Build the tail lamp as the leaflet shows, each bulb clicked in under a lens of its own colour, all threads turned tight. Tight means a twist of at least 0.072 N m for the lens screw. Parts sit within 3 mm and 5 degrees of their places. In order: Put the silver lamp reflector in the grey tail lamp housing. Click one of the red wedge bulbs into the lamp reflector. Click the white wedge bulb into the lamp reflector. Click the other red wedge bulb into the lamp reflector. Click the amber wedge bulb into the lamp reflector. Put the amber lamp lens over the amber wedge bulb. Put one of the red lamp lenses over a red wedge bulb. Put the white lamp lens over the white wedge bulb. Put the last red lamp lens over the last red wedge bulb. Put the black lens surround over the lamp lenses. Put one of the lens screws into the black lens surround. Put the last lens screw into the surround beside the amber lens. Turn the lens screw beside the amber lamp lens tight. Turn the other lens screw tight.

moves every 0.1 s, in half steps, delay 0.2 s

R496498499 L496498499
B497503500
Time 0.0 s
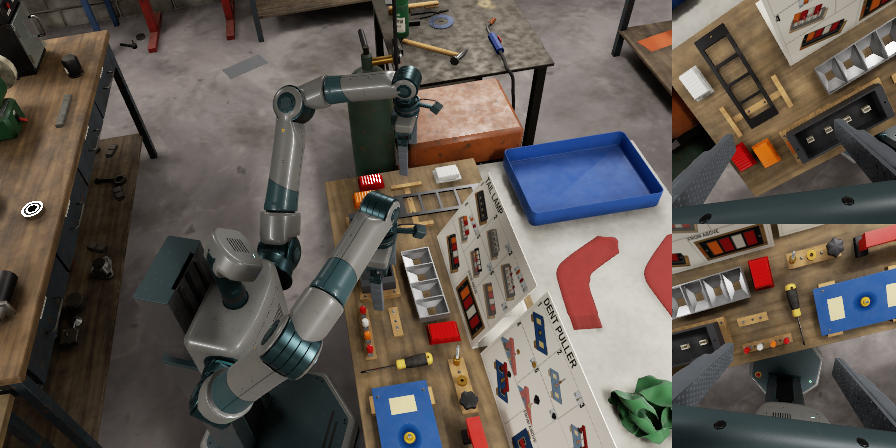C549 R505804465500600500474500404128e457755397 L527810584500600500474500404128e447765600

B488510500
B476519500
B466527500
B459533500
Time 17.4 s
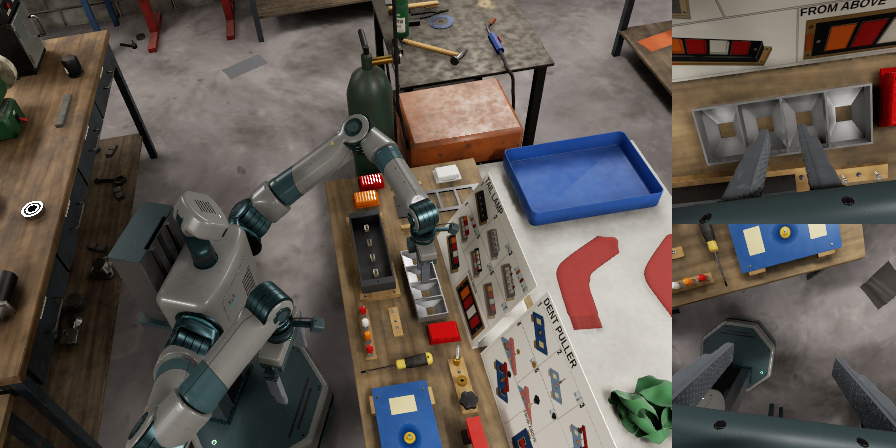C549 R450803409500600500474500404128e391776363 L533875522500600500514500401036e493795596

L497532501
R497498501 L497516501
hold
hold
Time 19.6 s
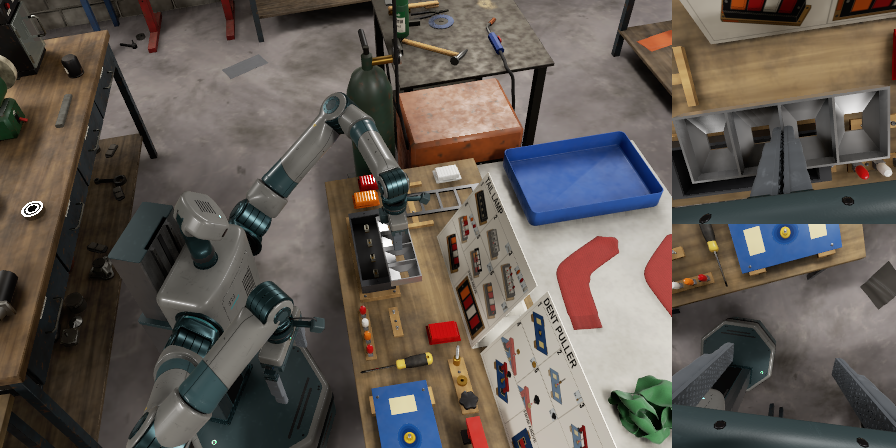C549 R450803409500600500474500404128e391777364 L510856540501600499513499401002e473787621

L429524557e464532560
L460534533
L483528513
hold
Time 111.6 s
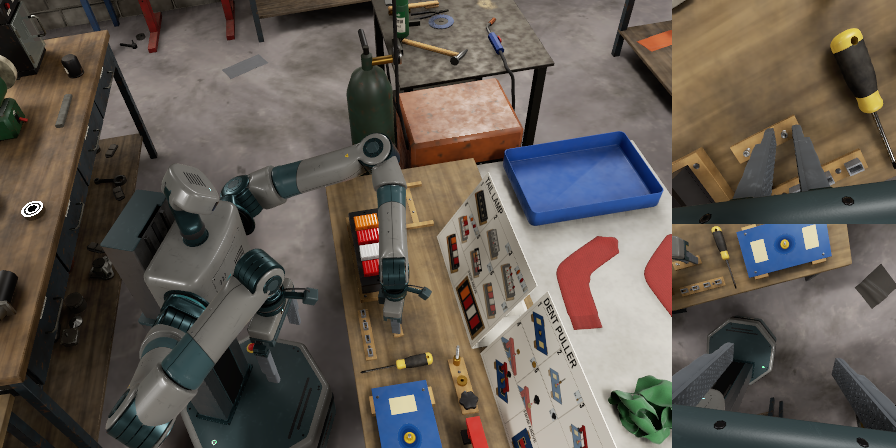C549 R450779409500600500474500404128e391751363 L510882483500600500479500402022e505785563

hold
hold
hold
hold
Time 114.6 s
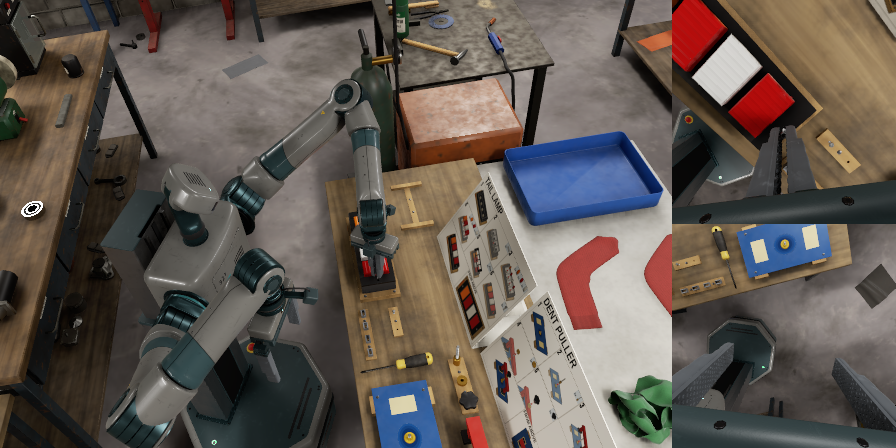C549 R450779409500600500474500404128e391752364 L499865519500600500588500453007e488762596

L498502499
L499506497
L499512497
L498512499
L497512503
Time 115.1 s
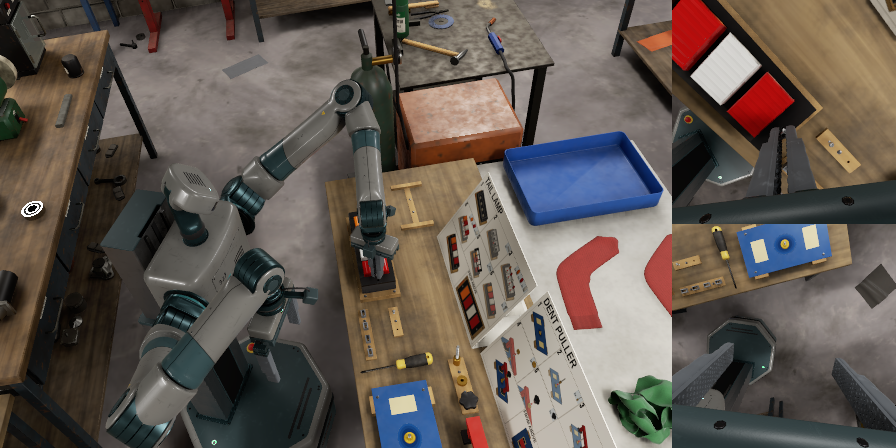C549 R450779409500600500474500404128e391752364 L499866518500600500588500453007e489763595

L497510503
L499510504
L499510504
hold
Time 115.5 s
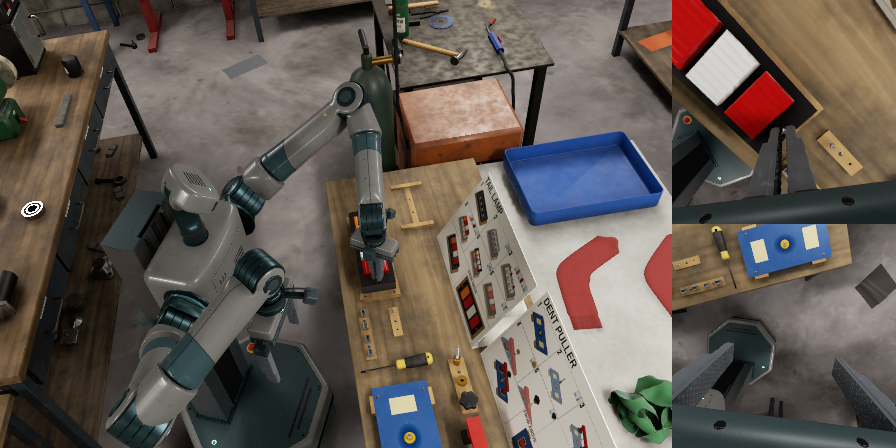C549 R450779409500600500474500404128e391752364 L498868518500600500588500453007e490764595

hold
hold
hold
L497504501
L499510502501508498500
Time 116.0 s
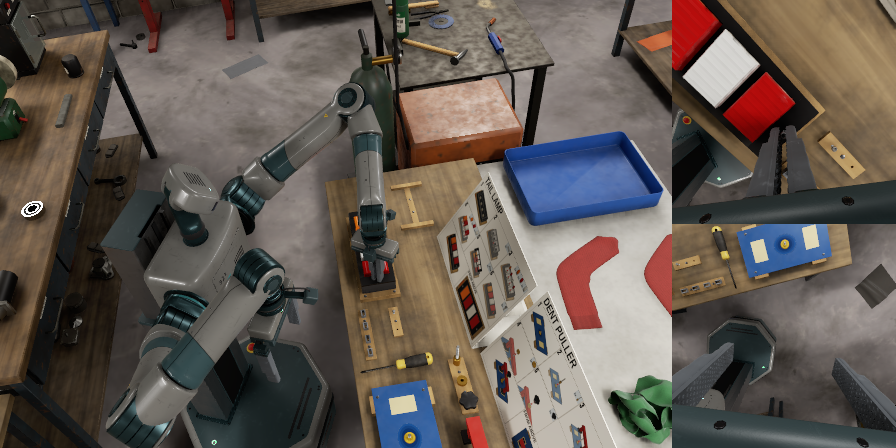C549 R450779409500600500474500404128e391752364 L498869518500600500588500453007e490764595

L497510501500548500500e522552516
L500504500500592500500e532584531
L499502502500622500500
L499500502498632499500
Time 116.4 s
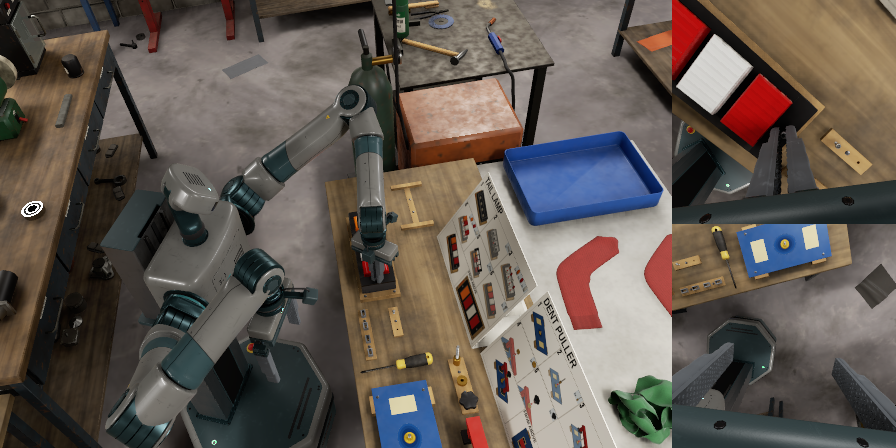C549 R450779409500600500474500404128e391752363 L498871518500600501574500432007e493771597

L499500502498634499500e510534509
L499500502500634500500
L499500502500636500500
L499500502500636500500e507524504
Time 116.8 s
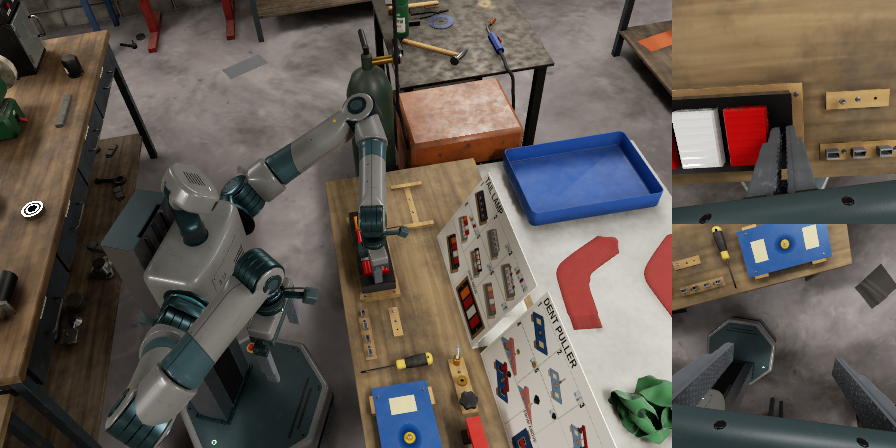C549 R450778409500600500474500404128e391751363 L498871519500600500500500400007e495779600

L499500502501636498500
L500500500501636498500
L500500500501636498500e508522502
L500500500500636500500
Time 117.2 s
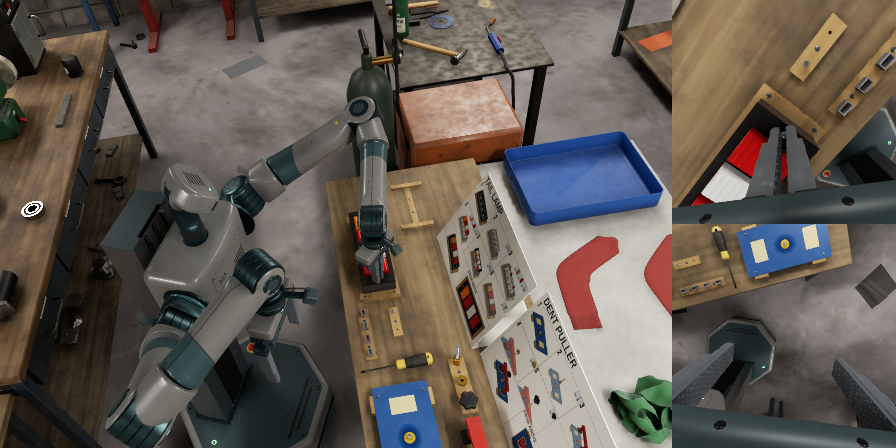C549 R450779409500600500474500404128e391752364 L498871519500600500425500434007e496783601

L500500500500634500500e506518502
L500500500500634500500
L500498500500636500500
L500498500500636500500e505518504
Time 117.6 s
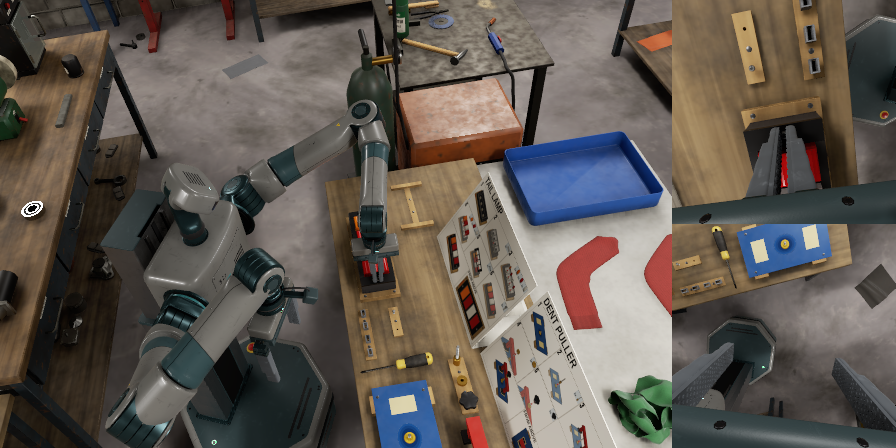C549 R450779409500600500474500404128e391751363 L499871519500600500401500512007e497787602

L500498500498636499500
L500498500498636499500
L500498500498636499500e503516503
L500498500499634497500
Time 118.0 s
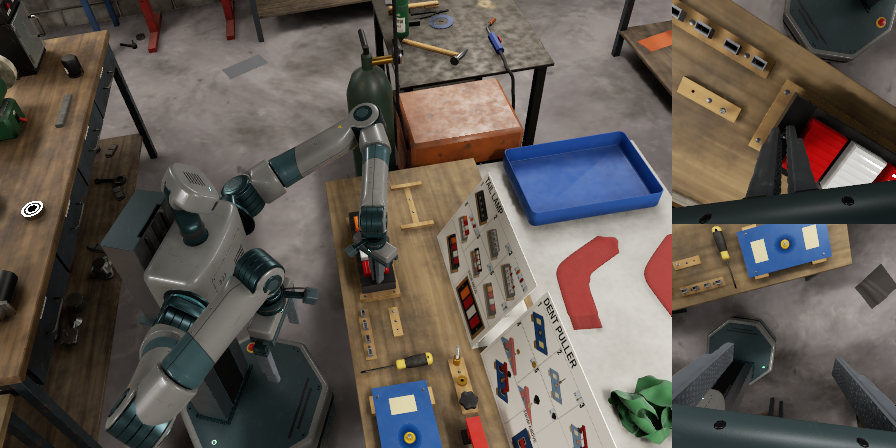C549 R450779409500600500474500404128e391751363 L499871519500600500444500583007e498790603

L500498500499634497500
L500498500501636498500e504516501
L500498500500636500500
L500498500500636500500e503512497
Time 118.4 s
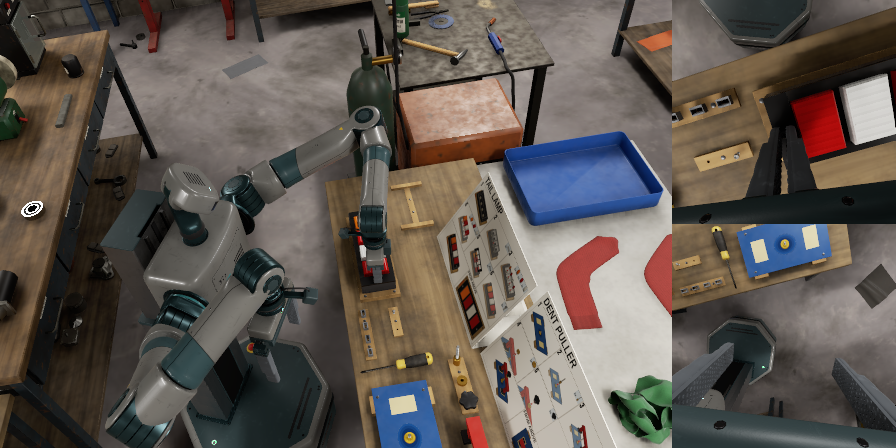C549 R450779409500600500474500404128e391751363 L499871519500600500524500597007e498793603

L500498500500632500500
L500498500500598500500
L499498502498552499500
hold
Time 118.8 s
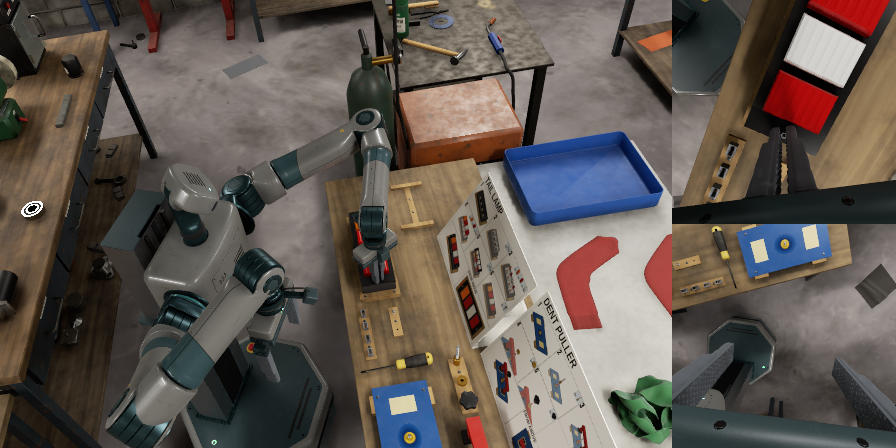C549 R450778409500600500474500404128e391752364 L499871518500600500586500551007e499795603

hold
hold
L499498502501498498510
L499498502501498498506
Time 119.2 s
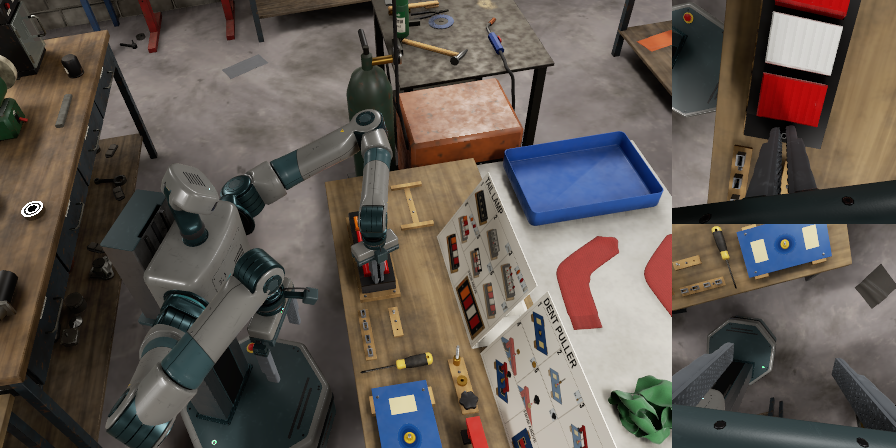C549 R450779409500600500474500404128e391752364 L499871518500600499590500544007e499796603

L497498501
L497484501500490500500
L496466499500476500500
L499458497500444500500e495470496
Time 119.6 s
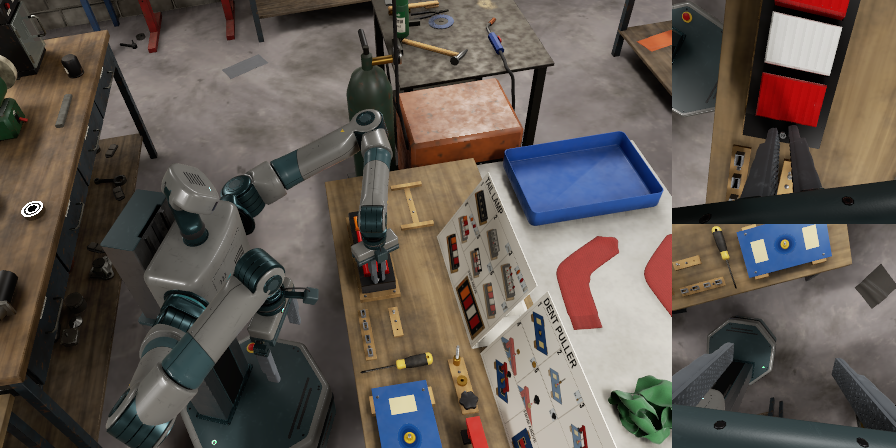C549 R450779409500600500474500404128e391752364 L499870519500600500589500546013e499795603

L499464496500410500500e496468494
L502472492500386500503e497470489
L506478487500376500500e499468485
L507482484500374500500e500470481
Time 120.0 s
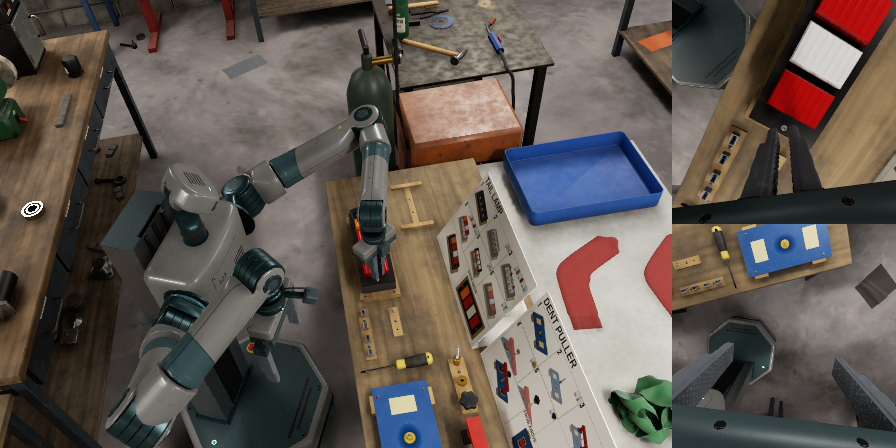C549 R450778409500600500474500404128e391751363 L499864518501600500557500582016e498790602

L508484482500374500500e499468477
L507488479500374500500e500470473
L507490477498374499500e500472473
L509492478498374499503e500476473
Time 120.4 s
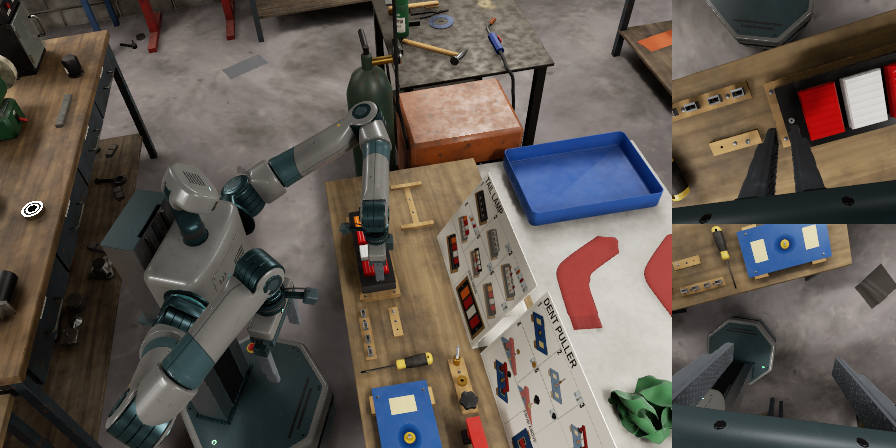C549 R450779409500600500474500404128e391752364 L501861514500600500483500598016e498784599

L511494478500374500500e501476471
L509496478500374500500e502476469
L512496477500374500500e500472468
L510498476498374499500e500474468
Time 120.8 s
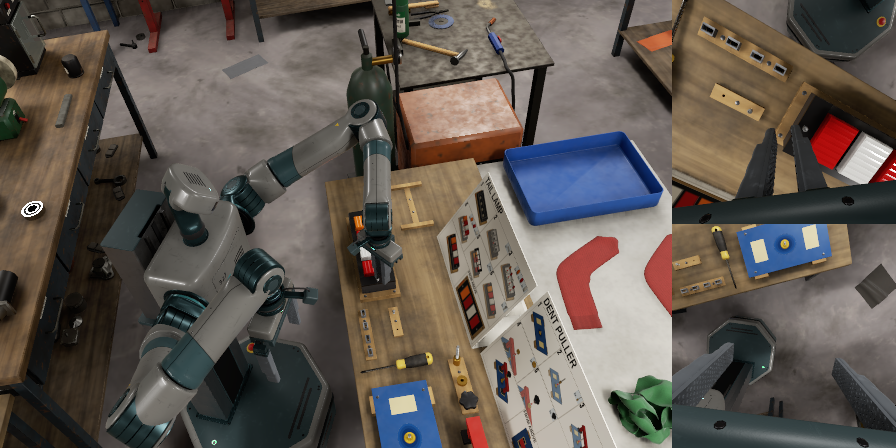C549 R450779409500600500474500404128e391752364 L503860510500600500418500557019e497779594

L509498478500374500500e498474468
L509500478500374500500e499474466
L509502478500374500503e497474465
L509504478498374499500e497474465
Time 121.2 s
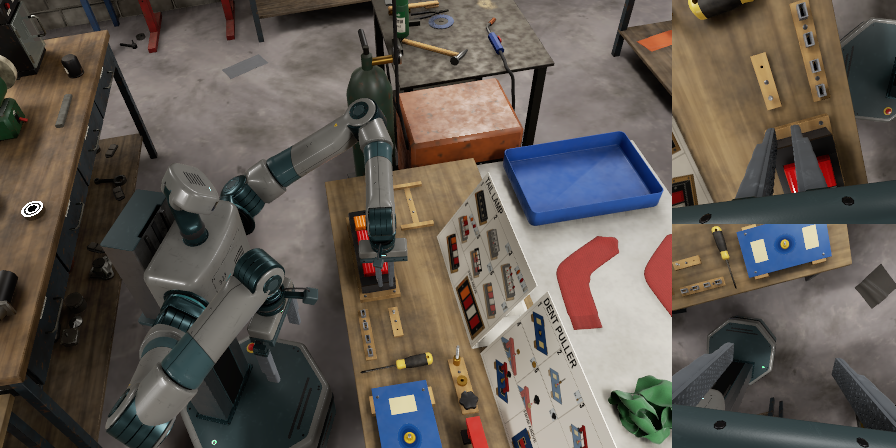C549 R450779409500600500474500404128e391752363 L505860506500600500402500482019e497774588

L509508478498374499500e497476465
L511510480498374499500e497476465
L508514482500374500500e495476463
L507516485500374500500e495478463
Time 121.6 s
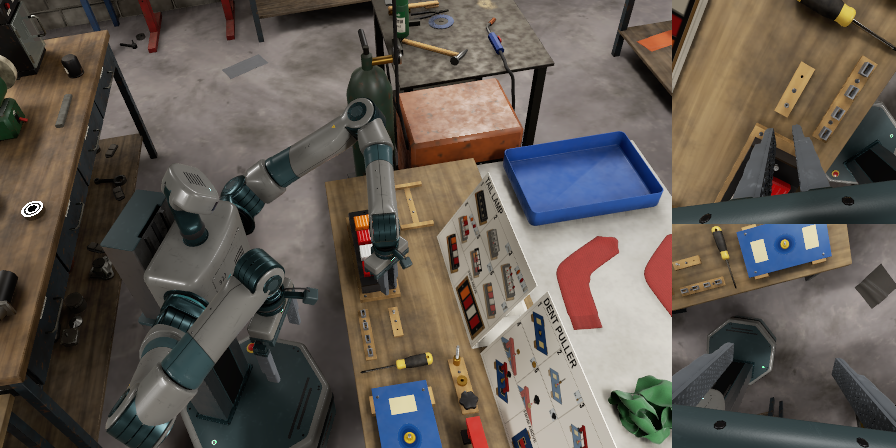C549 R450779409500600500474500404128e391751363 L507862501500600500444500417022e496769582

L507520485500376500500e495478463
L506534487498392499500
L505554485498416499500
L503564490498448499500
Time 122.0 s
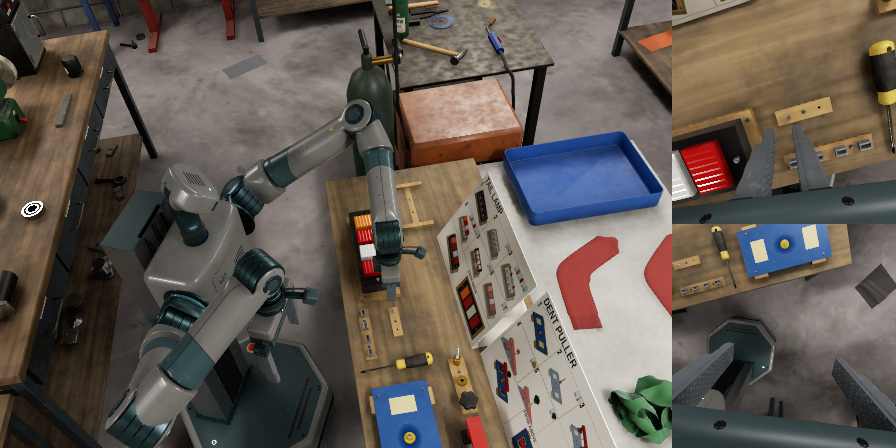C549 R450779409500600500474500404128e391751363 L508866498500600500516500401022e495765575

L502566494500476500500
L500546500e518536491
hold
L497504501
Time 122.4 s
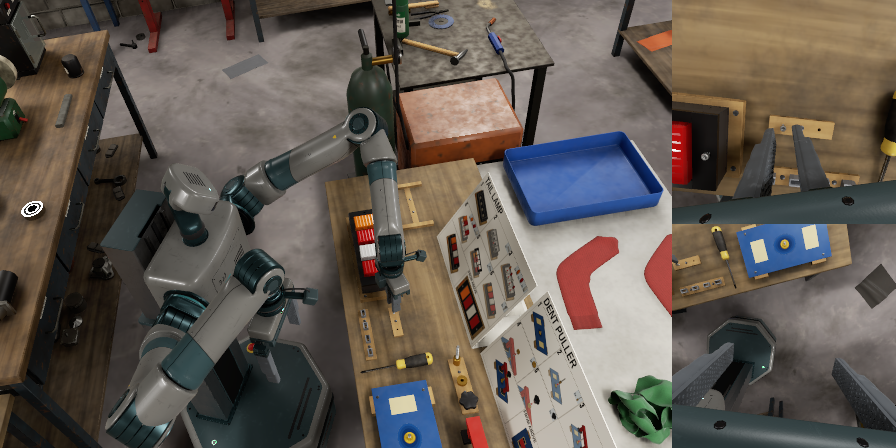C549 R450779409500600500474500404128e391751363 L509877497500600500538500408022e498769571

hold
hold
L497510503
L496520505
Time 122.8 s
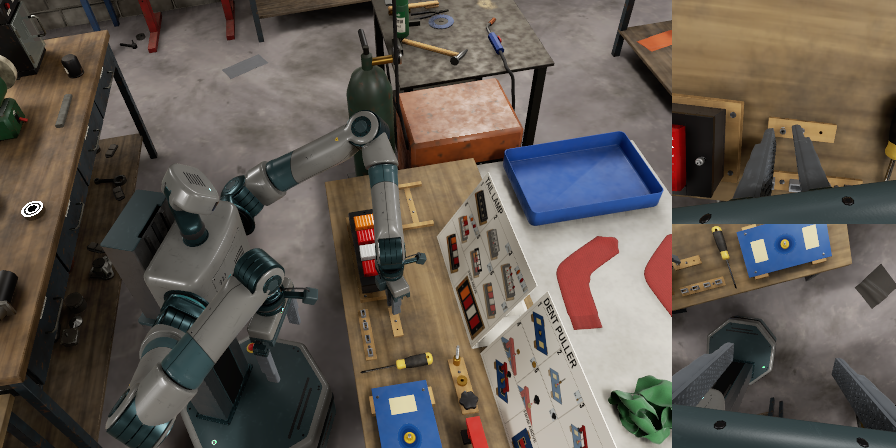C549 R450778409500600500474500404128e391752364 L509878497500600500538500407022e498770571

L496524505
L497520503
hold
hold
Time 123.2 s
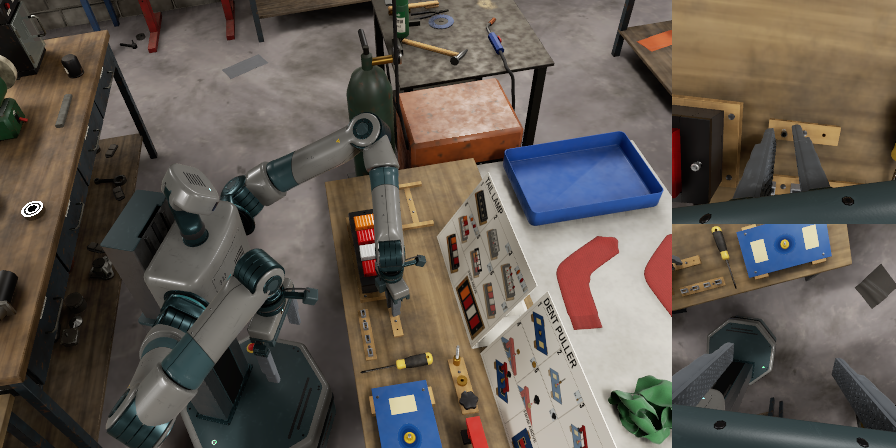C549 R450779409500600500474500404128e391752364 L509882497500600500538500407022e499773571

hold
L499498502498500499478
hold
hold
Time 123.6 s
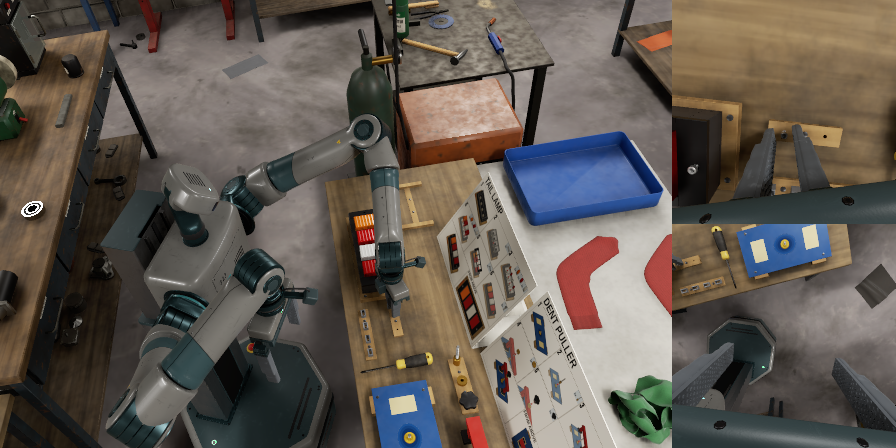C549 R450779409500600500474500404128e391752364 L509882497500600500538500407008e500773571

hold
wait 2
L497472501
L496442505
L494404517
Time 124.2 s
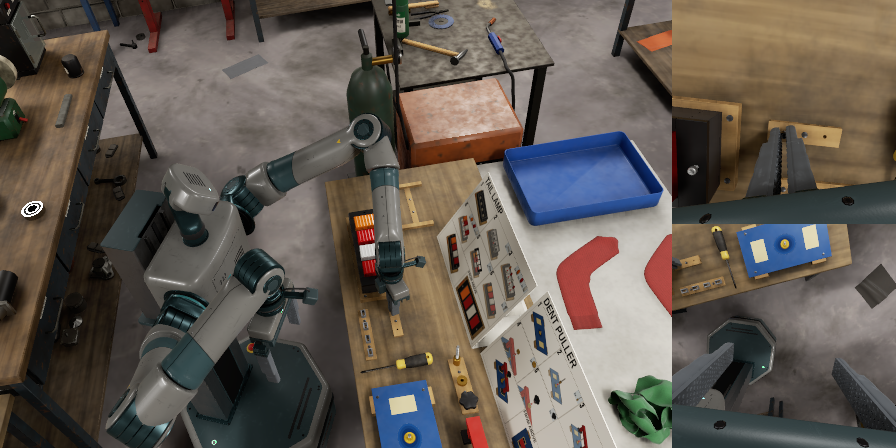C549 R450779409500600500474500404128e391752364 L509882497500600499538499407007e499772571

L491386535500496500500e463442549
L485390567500482500500
L478410598502466501500
L472442625501452503500e455486626
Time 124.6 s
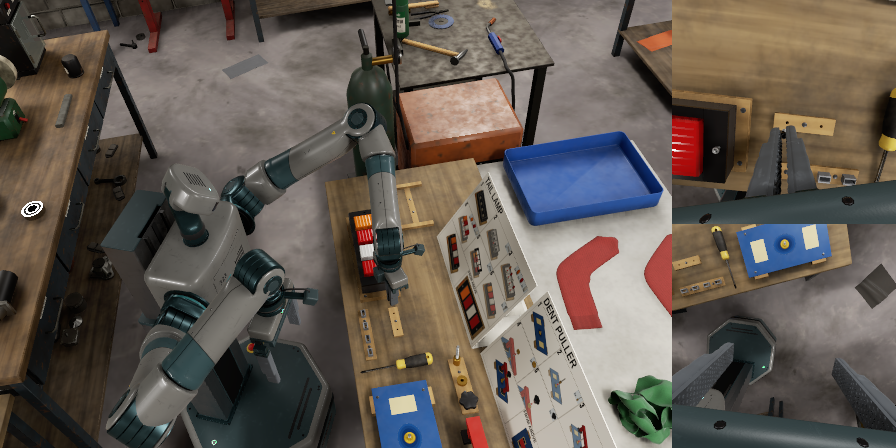C549 R450779409500600500474500404128e391752364 L508866501501600499539499408007e493763580

L469468639501446503500e456514641
L469488646501442503500e459546651
L469496648502440501500e452556648
L467500645502440501500e445572648
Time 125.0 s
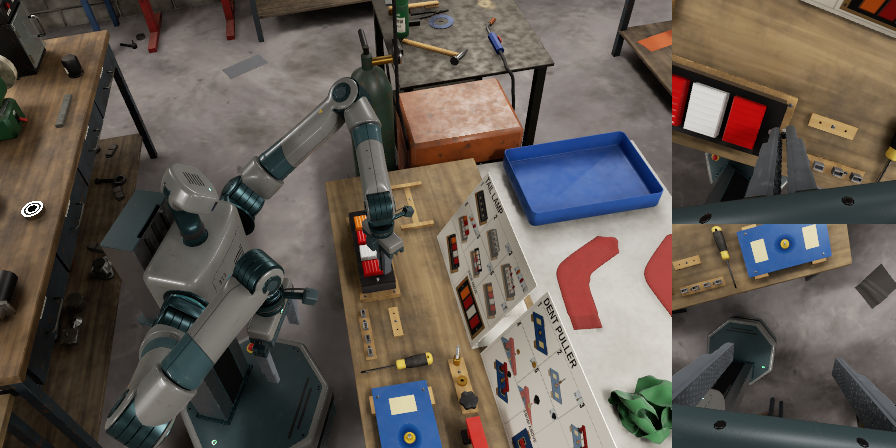C549 R450779409500600500474500404128e391752363 L503856522501600499564499423007e484763606

L467500647502440501500e431568641
L467502645502440501500e422578636
L467500645502440501500e413590630
L467504647501440503500e403598622
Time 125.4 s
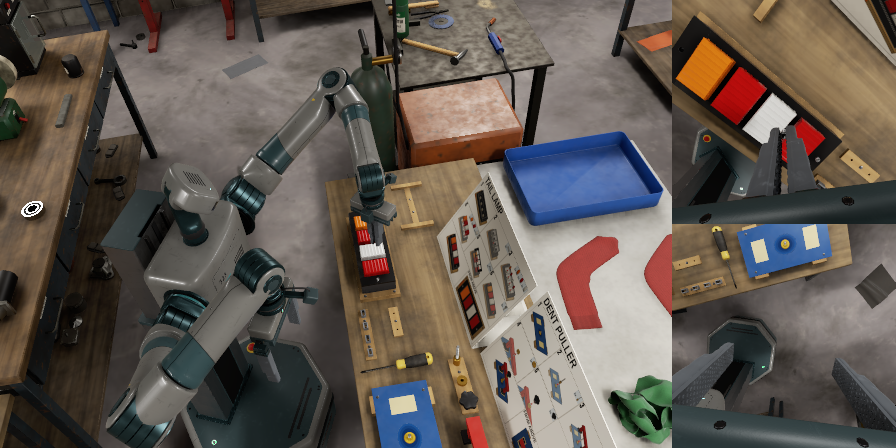C549 R450778409500600500474500404128e391751363 L498855548501600499587499451007e472775633

L467506645502442501500
L469518641504442501500
L471530627504446501500
L480542588504460501500
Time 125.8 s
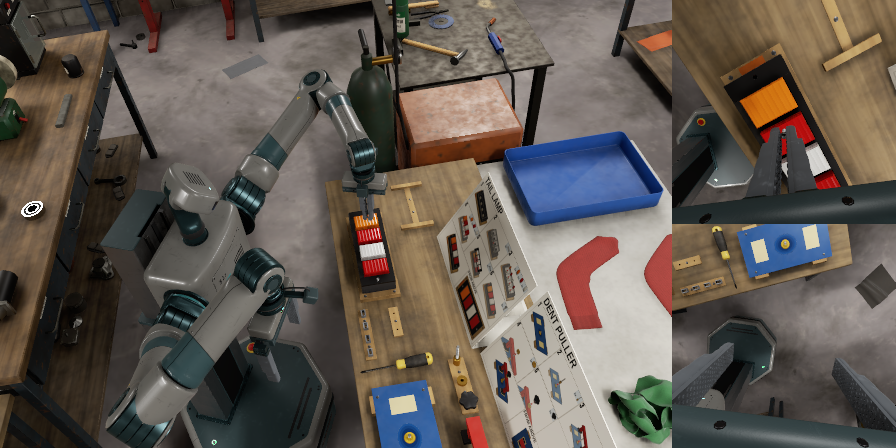C549 R450778410500600500474500404128e391752363 L493856574501600498599499486007e453794654

L489548547502476501500
L495536515504488501500
hold
hold
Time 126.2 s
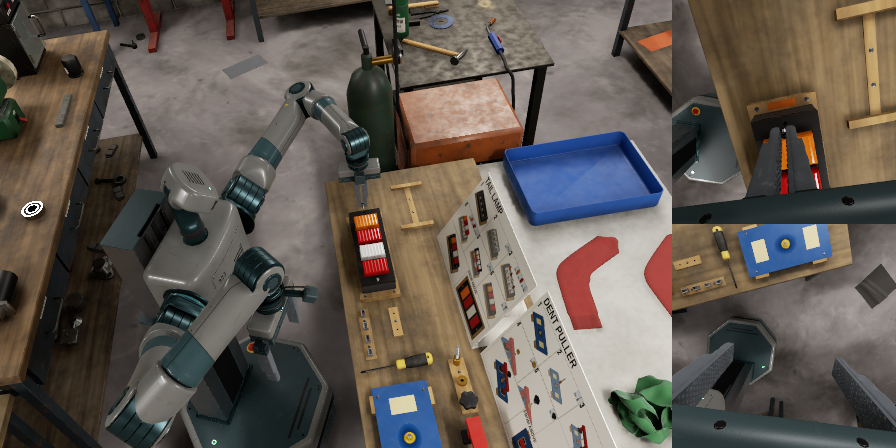C549 R450778410500600500474500404128e391752364 L490864589500600499600500509007e444807660

hold
hold
hold
L501502498
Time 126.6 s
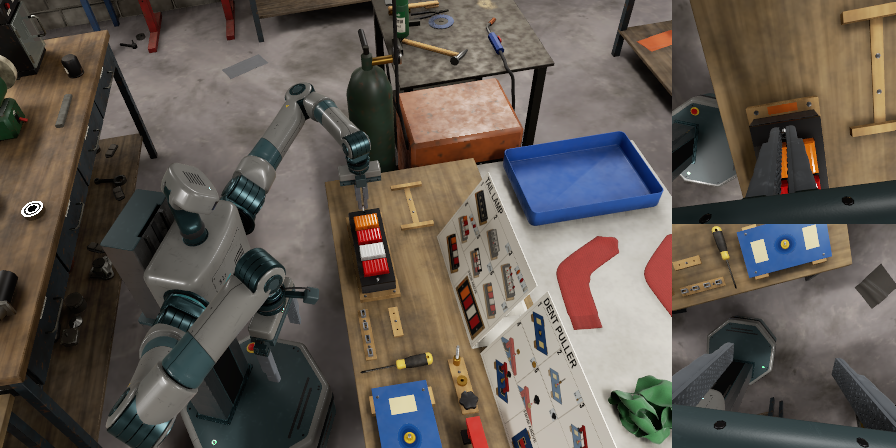C549 R450778409500600500474500404128e391752364 L490865589500600500599500510007e444807660

L504506495
L501510496
L499512497
L496512501498500499500
